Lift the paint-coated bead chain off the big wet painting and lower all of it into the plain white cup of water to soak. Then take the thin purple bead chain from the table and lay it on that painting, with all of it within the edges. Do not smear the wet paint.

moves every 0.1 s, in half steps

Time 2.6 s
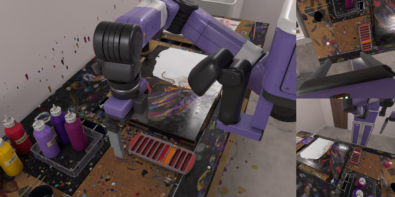C542 R483632358500600500546500589110e516584434

R502498501500500500497
R502498508500502500500
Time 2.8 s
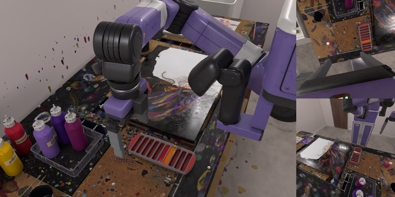C542 R483632359500600500546500589109e516584434

R502498520500506500489
R506498542500510500500
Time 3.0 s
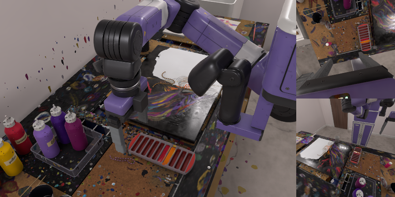C542 R483632361500600500549500587099e517584436

R508500567500516500489
R508502587500522500500
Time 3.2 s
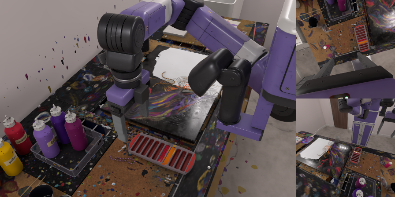C542 R484632367500600500553500585088e521585441

R510506600500526500490
R509508604500528500500
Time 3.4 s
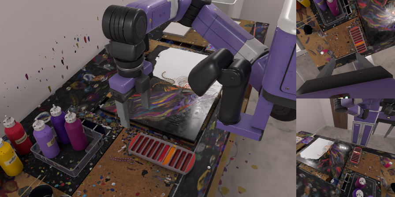C542 R485633381500600500563500578078e528586449

R509510604500528500489
R509514604500528500500
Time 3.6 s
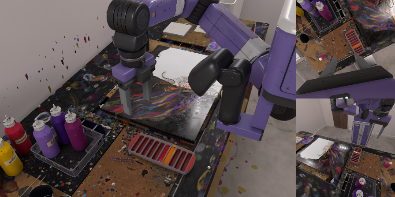C542 R486635393500600499571501570067e535588456

R509516604502526501490
R509520602503526499500
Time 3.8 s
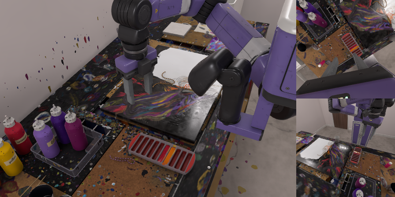C542 R487637404500600500578501563057e543591461

R509522602501528498490e568512539
R509522602500528500500e572502532
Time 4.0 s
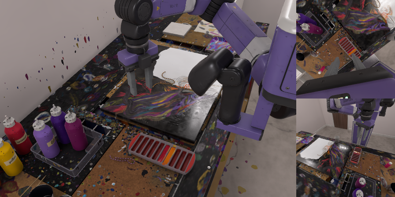C542 R488640416500600499584500554047e550593466

R509524602502526501489
R508528599502526501500
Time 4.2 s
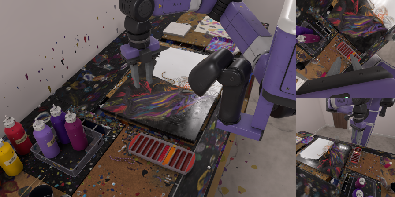C542 R489643427500600500589500545036e558594469

R508530599500528500490
R509532597500528500500e554502515
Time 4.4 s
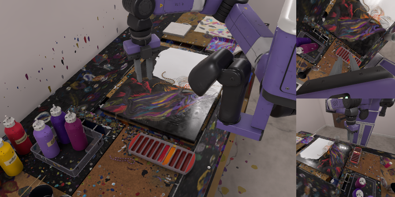C542 R489647438500600499594500535026e564597472

R507534596502526501489e552488509
R507536596502526501500e541504509
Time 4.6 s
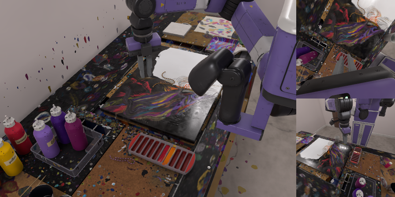C542 R490651449500600499597500526015e570596473

R507538596502528501500e531520511
R508542595502528501500
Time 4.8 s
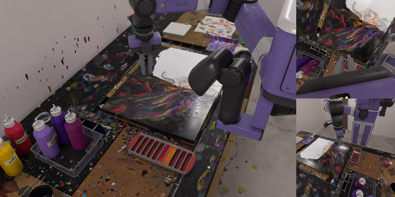C542 R491655460500600499599500515015e574598474

R509546593502526501500
R508548590502526501500
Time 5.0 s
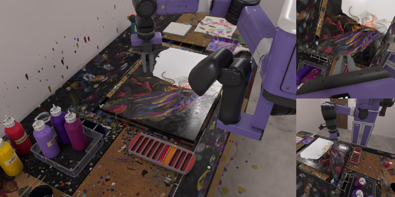C542 R492660467500600499600500508015e576601475

R506550586500528500500
R506554586501528498500
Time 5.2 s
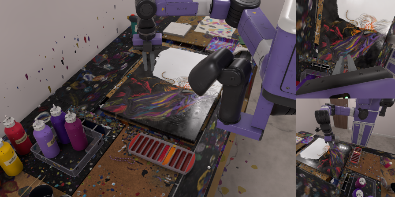C542 R493667480500600499600500494015e578605476

R507560585503526499500
R506564577502526501500
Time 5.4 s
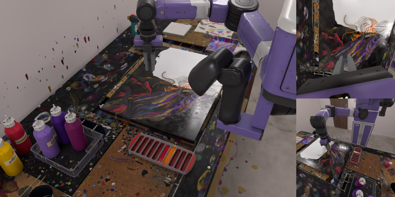C542 R493672487501600499599499487015e577608476

R507570573502528501500
R505576567502528501500
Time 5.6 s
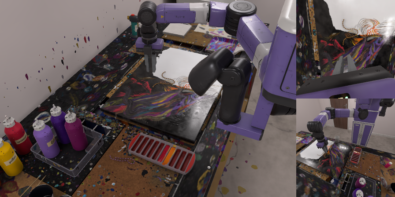C542 R494682497500600499596499474015e577613477

R503582559502526501500
R502584545502524501500
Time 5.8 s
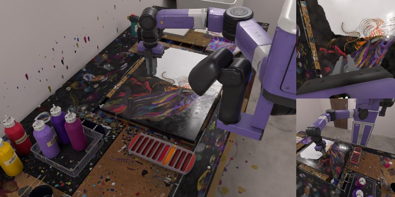C542 R495690502500600499594500467015e576618477

R501582531502520501500
R500564516502514501500
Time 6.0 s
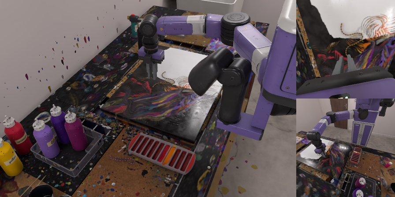C542 R495701506500600499591500458015e575623477

R500542504
R500520500
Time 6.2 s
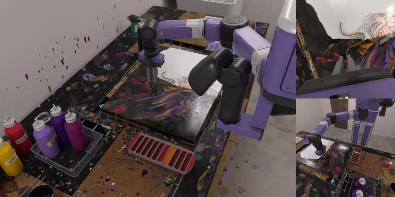C542 R495705507500600499590500456015e574626476

hold
R499498497
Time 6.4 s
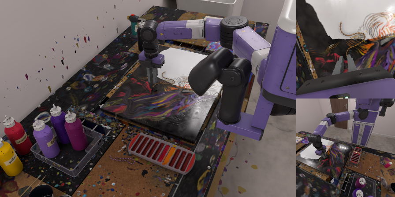C542 R495705507500600500590500457015e574627476

hold
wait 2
R501496498
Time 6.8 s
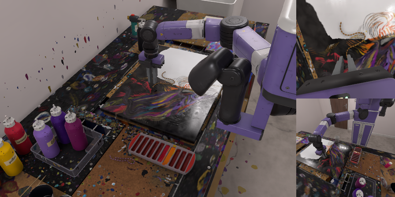C542 R495706507500600500590500457015e574627476

R501494498
hold
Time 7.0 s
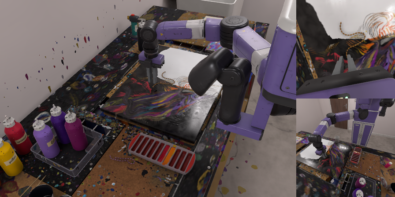C542 R495705507500600500590500457015e574627476

hold
R501496498
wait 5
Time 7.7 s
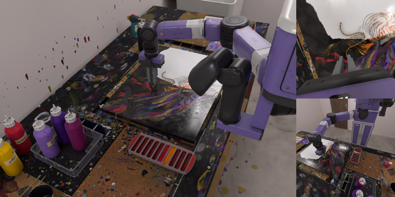C542 R495705507500600500590500457015e574626476

R501502494
R503510490
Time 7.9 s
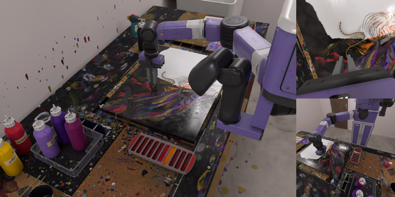C542 R495706506500600500590500457015e574627476

R505520491
R504524493
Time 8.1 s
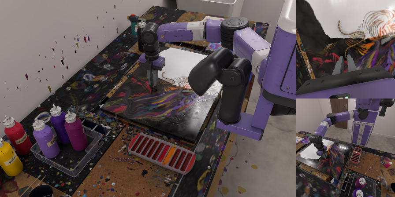C542 R496709505500600500590500457015e575628476

R500520496
R501514498500500500495
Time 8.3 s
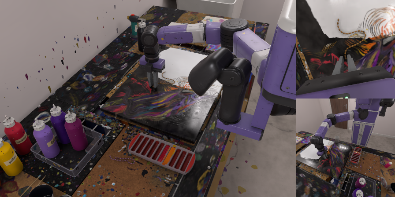C542 R495711505500600500590500457015e575629476

R501508498
R501504498
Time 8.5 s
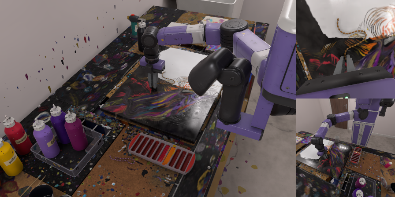C542 R496712505500600500590500457010e575630476

hold
hold
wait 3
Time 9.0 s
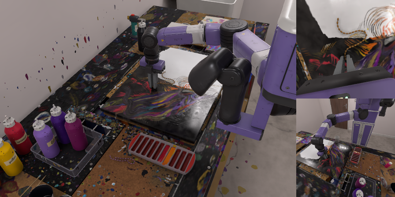C542 R496712505500600500590500457010e575630476

R500496500500500500497
hold
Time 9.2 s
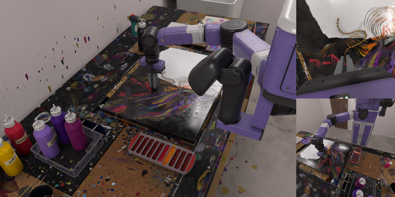C542 R495712505500600500590500457004e575630476

hold
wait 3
R503490499
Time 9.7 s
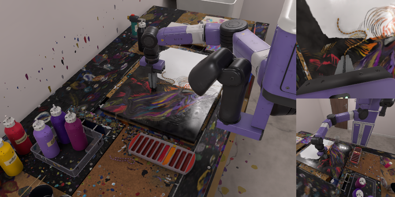C542 R495712505500600500590500457004e575630476

R508482502
R524464511
